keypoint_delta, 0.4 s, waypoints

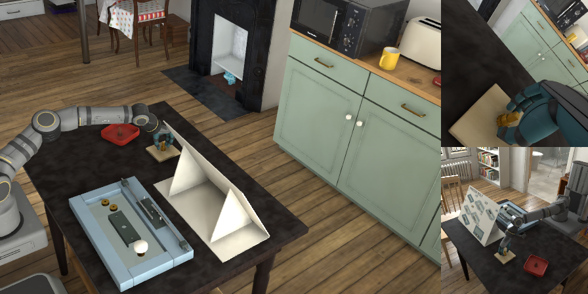R -143 1078 1457, 0 100 0, 77 0 64, 26, tips 13 20 105, 20 59 105, 6 59 106. Base. Camera 1851, 5 59 81, 100 -8 0

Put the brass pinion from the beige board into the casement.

R500499501512501509489501490t500507500i500492500m500490500 B500500500
